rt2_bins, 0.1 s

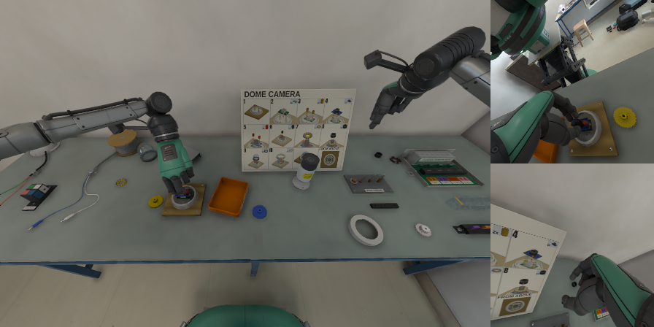R 632 -387 903, 1 0 -100, 87 -49 1, 20, tips 14 23 125, 15 70 126, 6 44 74, -10 41 66, -21 39 59. L 478 193 781, 1 -1 -100, 94 34 1, 14, tips 15 -33 125, 24 -61 125, 6 -63 126, -10 -42 56, -22 -41 51. Base. Head 0 32. Camera 203 0 1177, 68 0 -74, 0 -100 0

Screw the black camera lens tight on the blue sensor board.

0 128 128 128 128 128 128 204 128 128 128 128 128 128 128 128 128 128 128 128 128 128 128 128 128 128 128 128 170 201 128 128 128 128 128 128 128 129 128 128 128 128 128 128 128 128 128 128 128 128
